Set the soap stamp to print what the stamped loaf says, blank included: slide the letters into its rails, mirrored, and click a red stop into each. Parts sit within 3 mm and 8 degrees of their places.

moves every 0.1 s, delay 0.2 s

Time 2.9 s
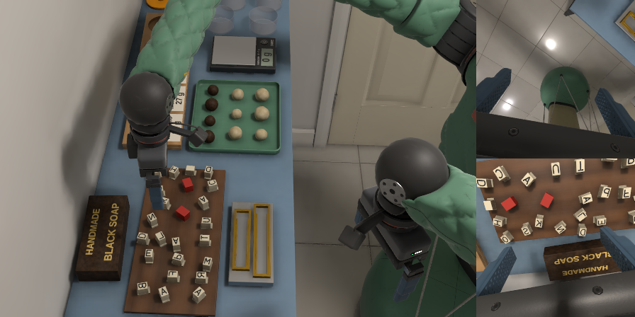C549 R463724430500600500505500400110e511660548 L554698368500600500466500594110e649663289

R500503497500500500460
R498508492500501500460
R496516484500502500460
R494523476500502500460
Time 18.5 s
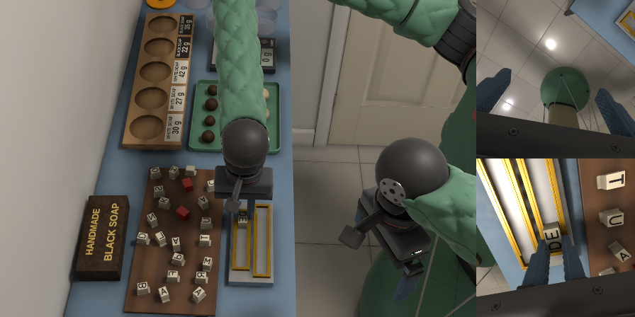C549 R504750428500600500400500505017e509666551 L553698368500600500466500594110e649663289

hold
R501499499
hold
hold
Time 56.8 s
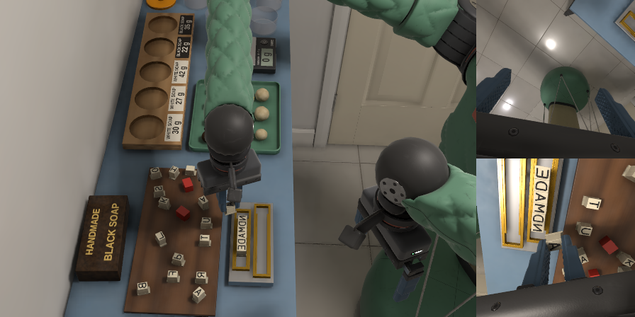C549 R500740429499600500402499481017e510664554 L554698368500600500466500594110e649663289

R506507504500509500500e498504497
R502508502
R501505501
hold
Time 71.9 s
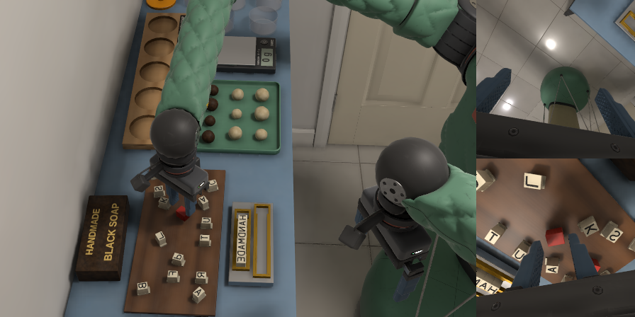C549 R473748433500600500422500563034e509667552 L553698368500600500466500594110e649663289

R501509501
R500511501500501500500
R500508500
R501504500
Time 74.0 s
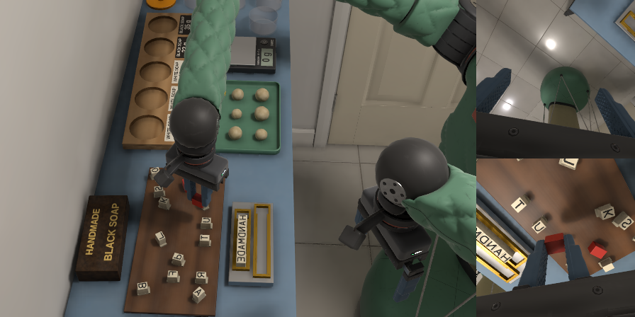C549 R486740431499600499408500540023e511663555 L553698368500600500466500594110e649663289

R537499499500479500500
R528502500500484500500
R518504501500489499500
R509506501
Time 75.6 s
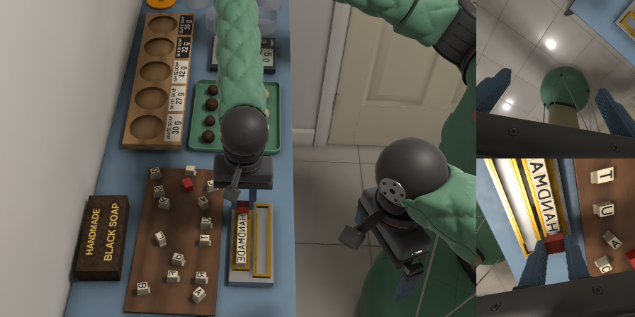C549 R504744430501600500400501505023e510665555 L554698368500600500466500594110e649663289

R500505502
R500505501
R501505501
R501505501
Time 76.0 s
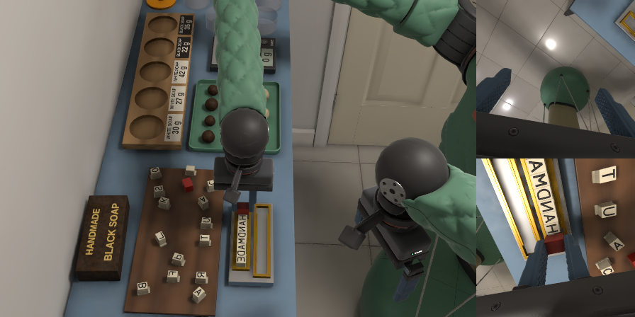C549 R504746430501600500400501505023e510666554 L554698368500600500466500594110e649663289

R501504502
R500504501e498503494
R500504501
R501504501
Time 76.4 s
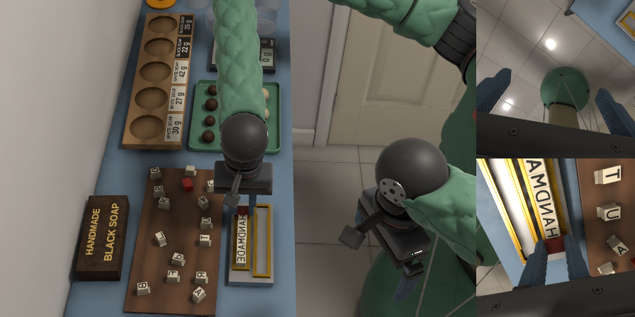C549 R504749430501600500400501505023e509667554 L554698368500600500466500594110e649663289

hold
hold
R501503501
R501505501
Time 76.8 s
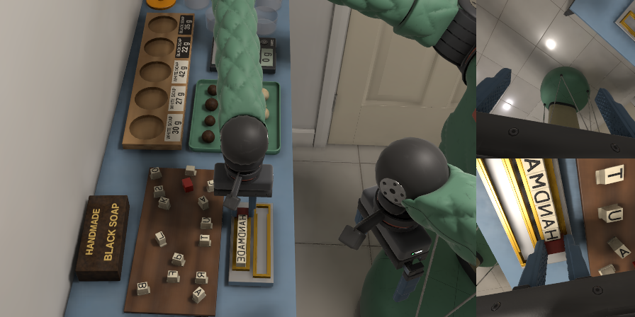C549 R504750430500600500400500505023e509667554 L554698368500600500466500594110e649663289

R501507501
R501508501
R501508501
R501507501
R501504501
R501500502500499500500
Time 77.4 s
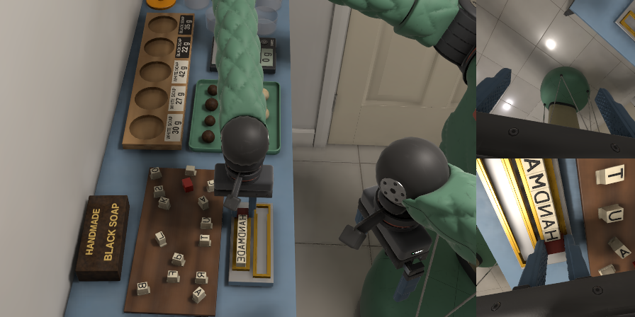C549 R504750430500600500400500505023e509667554 L554698368500600500466500594110e649663289

R501499502
hold
R501498501
hold
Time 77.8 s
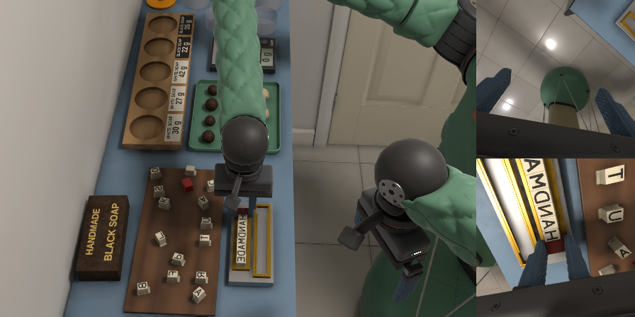C549 R504750430500600500400500505023e509667554 L553698368500600500466500594110e649663289

hold
hold
hold
hold
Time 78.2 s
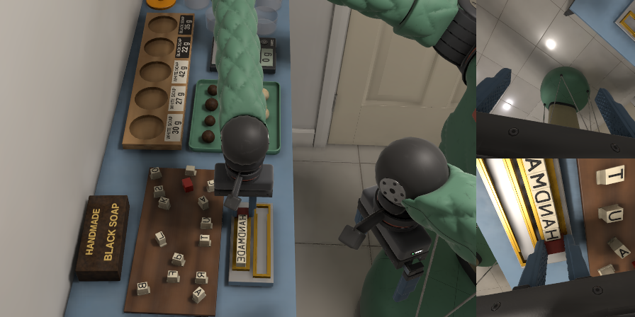C549 R504750430500600500400500504023e509667554 L554698368500600500466500594110e649663289

R501503501
R501506501
R501508501
R500511502
hold
R501509501
R501505501
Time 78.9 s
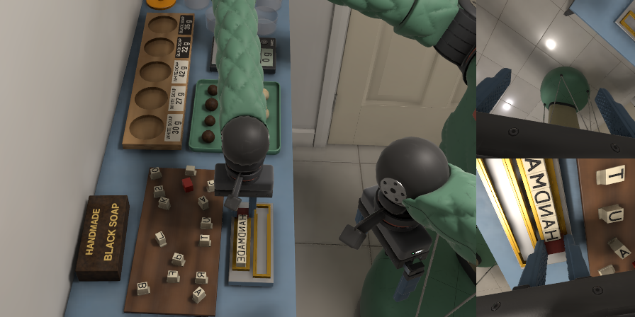C549 R504750430500600500400500504023e509668554 L554698368500600500466500594110e649663289

R501500501
R501499502
hold
R501498501
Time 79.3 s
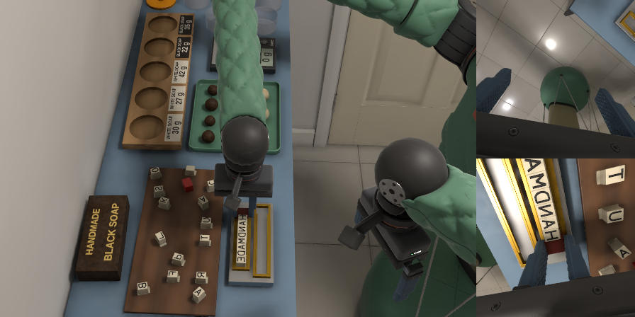C549 R504750430500600500400500505023e509668554 L553698368500600500466500594110e649663289

hold
hold
hold
hold
R501498501500500500510
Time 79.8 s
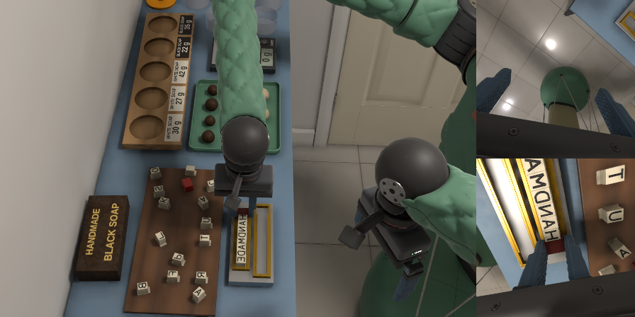C549 R504750430500600500400500505023e509668554 L553698368500600500466500594110e649663289

R501499501500500500508
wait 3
R500499502
hold
hold
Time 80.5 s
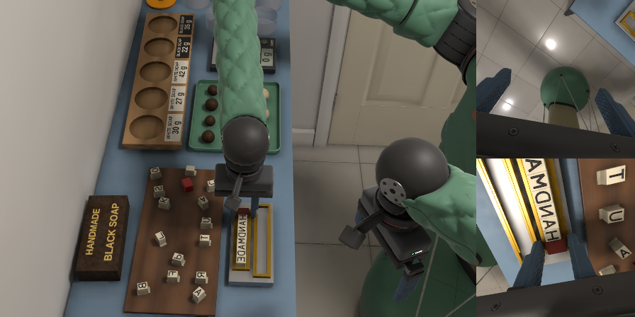C549 R504750430500600500400500505031e509668554 L554698368500600500466500594110e649663289

hold
R501488501e501496496
R500480501500499500497e502493497
R498482499500494500500e500498496
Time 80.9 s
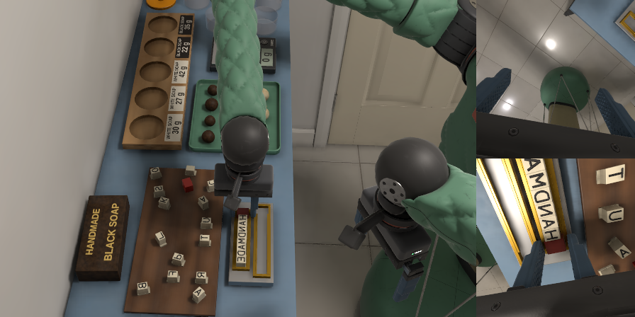C549 R504749430500600500400500505031e510666554 L553698368500600500466500594110e649663289

R495491496500486500500e497504493
R490496492500473500500e494511488
R485498488500462500500e492515485
R483499486500454500500e491519483
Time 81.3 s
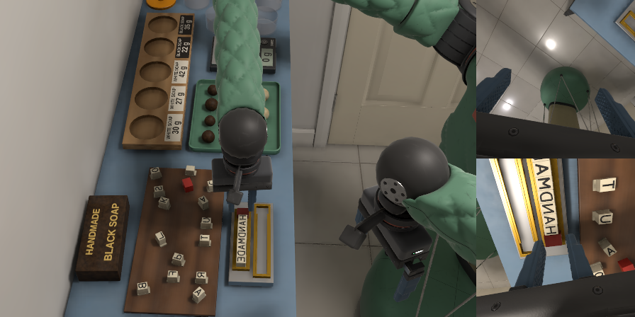C549 R501744428500600500401500483028e509666553 L554698368500600500466500594110e649663289

R482499485500451500500e492518482
R482499485500449500500e493516481
R481498484499448500500e493517480
R481498484499449500500e493518480
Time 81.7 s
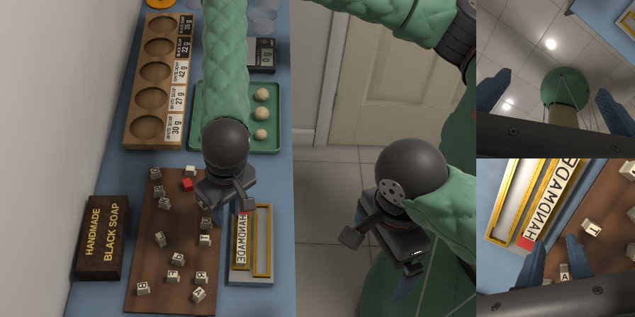C549 R493744422500600500437501423028e507672546 L553698368500600500466500594110e649663289

R481499485500449501500e493518479
R482499485500449501500e494517478
R481499484500449500500e495516478
R482499484500449500500e495517476
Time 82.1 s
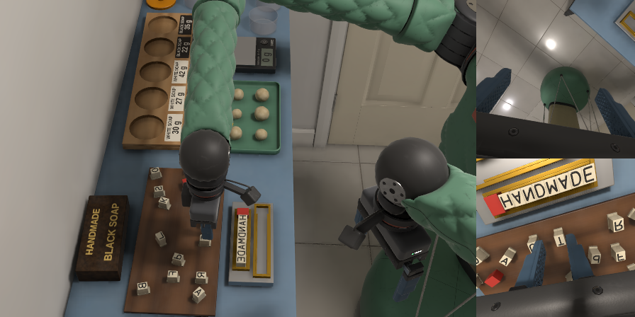C549 R485744415500600500507500400028e504677540 L553698368500600500466500594110e649663289

R481498485499449501500e496514477
R482499486499450501500e497513479
R483498486500452500500
R487502489500462500500
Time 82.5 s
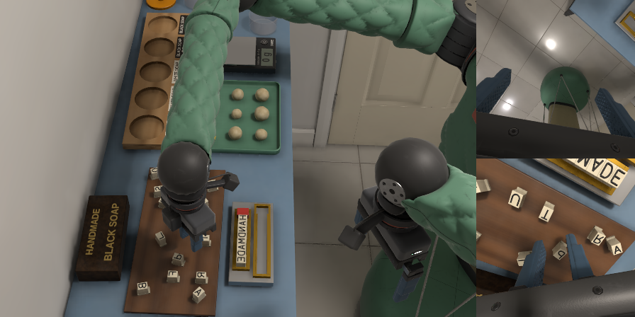C549 R476744408500600500573500432028e503682532 L554698368500600500466500594110e649663289

R491510492500474501500
R494511497500485501500
R498505499
R500500501499498500500
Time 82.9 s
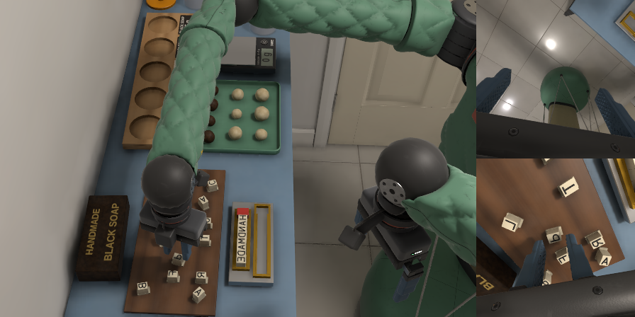C549 R472748404500600500595500468028e502686527 L553698368500600500466500594110e649663289

hold
hold
R501504501
R501509501500499500500
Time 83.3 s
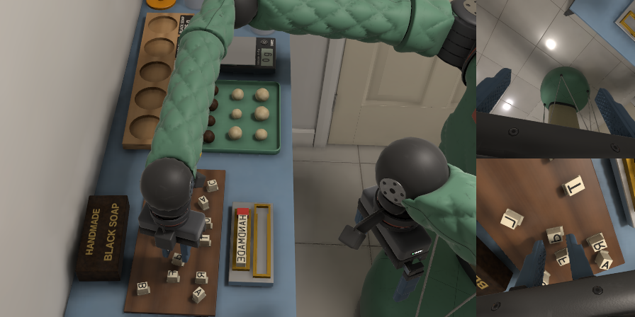C549 R472748404500600500595500470028e502687527 L554698368500600500466500594110e649663289

R501511501
R501509501
hold
hold
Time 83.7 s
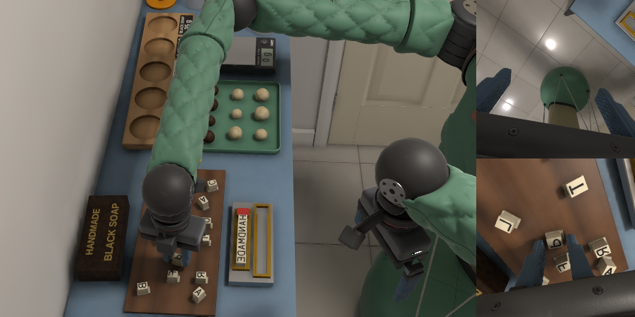C549 R472753404500600500596500470028e501689527 L553698368500600500466500594110e649663289

R501498501500500500472
hold
hold
hold
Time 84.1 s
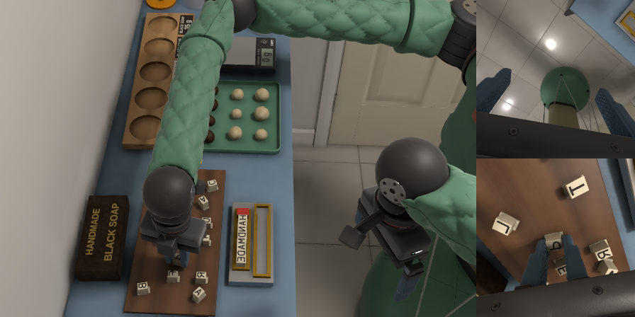C549 R472753404500600500596500470017e501689527 L554698368500600500466500594110e649663289

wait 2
R501486502
R501474502500501500500
R504470504500507501500e502487496
R508475507500515500500e502487500
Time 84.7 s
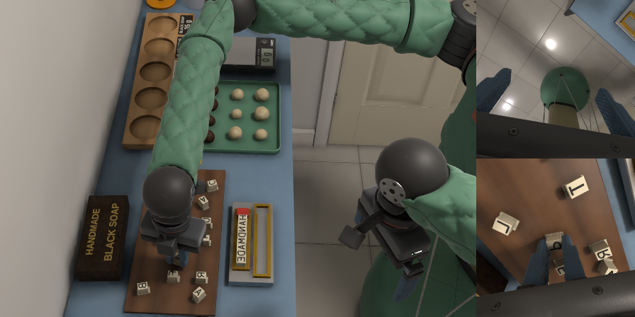C549 R472750404500600500595500470017e502687527 L553698368500600500466500594110e649663289

R514482512500527500500e502489506
R519490516500537500500e502492512
R523496518500544500500e502493514
R524497519499547499500e502493515
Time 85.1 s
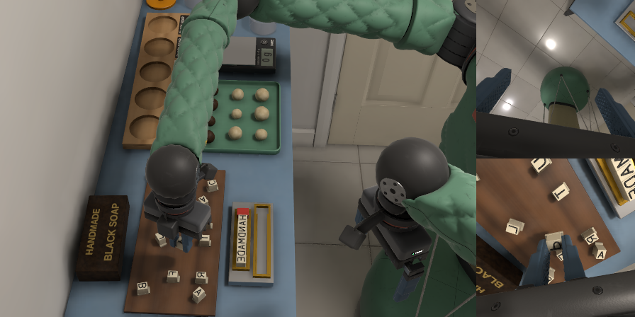C549 R476741407500600500582500443017e503680532 L554698368500600500466500594110e649663289

R526499520500550499500
R526499520500551499500
R527498520500552500500
R526499521500552500500e504490515
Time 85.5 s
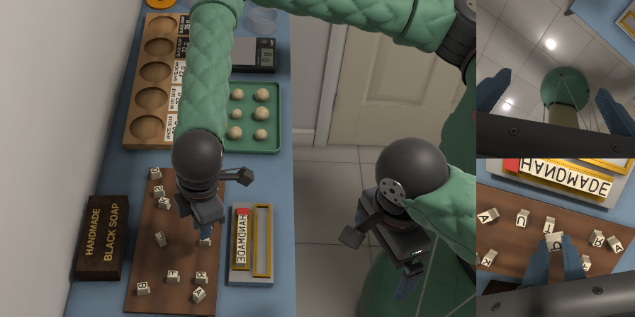C549 R487740415500600500526500403017e505676541 L554698368500600500466500594110e649663289

R526498521500552500500e505487514
R526498520500552499500e505488514
R526499521500551499500e505490514
R527499521500552499500e506489514
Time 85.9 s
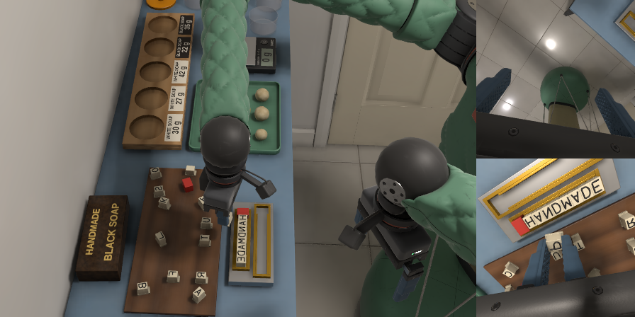C549 R498740423499600500452500412017e508669549 L554698368500600500466500594110e649663289

R526499520500551500500e506489513
R524498519500547500500e506489511
R520500516500540500500e505491508
R515501512500529500500e503495505
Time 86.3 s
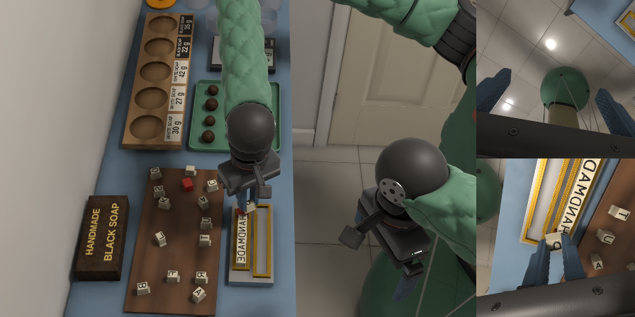C549 R509741430500600500405500468017e511663556 L554698368500600500466500594110e649663289

R509505507500517499500e500500501
R504507503500507500500e497505497
R501507502500502500500e496507496
R500504501
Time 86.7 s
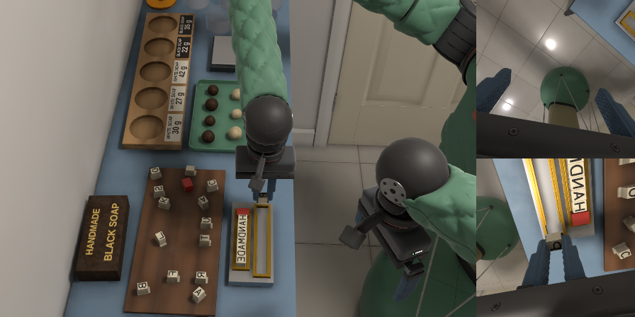C549 R514742434500600500400500504017e512661558 L554698368500600500466500594110e649663289

hold
R501499501
hold
R501499502
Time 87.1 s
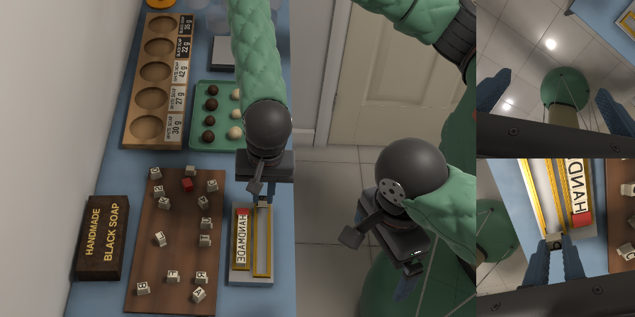C549 R514744434500600500400500505017e512662558 L554698368500600500466500594110e649663289

hold
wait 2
R501501501
R501503501
R501505501
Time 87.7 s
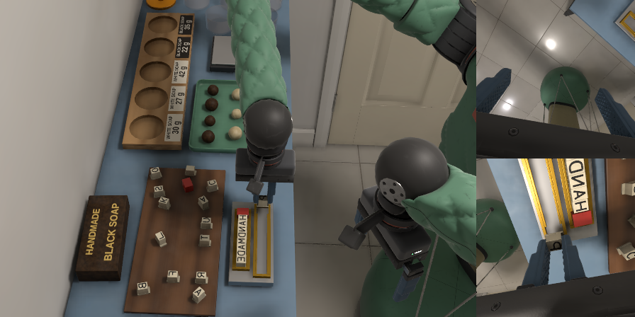C549 R514744434500600500400500505017e512662558 L554698368500600500466500594110e649663289

R500505501
R501505502
R501504502
R500504501
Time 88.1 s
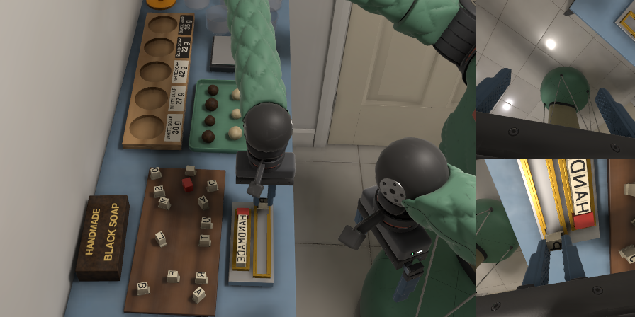C549 R514747434500600500400500505017e511663558 L554698368500600500466500594110e649663289

R500504501
R501504501
R501504501
R500503500
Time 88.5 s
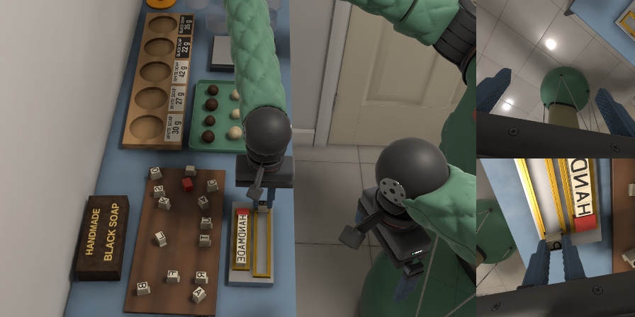C549 R514749434500600500400500505017e511665557 L554698368500600500466500594110e649663289

R500502499
R501500498
R501500496
R501500495
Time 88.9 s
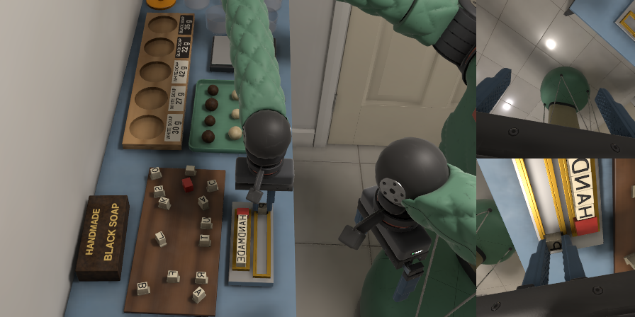C549 R514750434500600500400500505017e511665556 L554698368500600500466500594110e649663289

R500500495
R500500495
R501500495
R501500495500500500511
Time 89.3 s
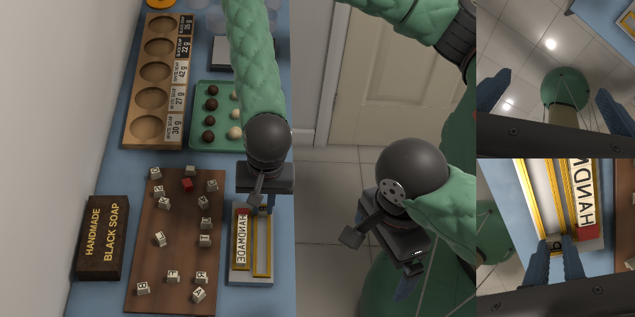C549 R514750432500600500400500505017e510665554 L554698368500600500466500594110e649663289

R501500497
hold
R500499501
hold
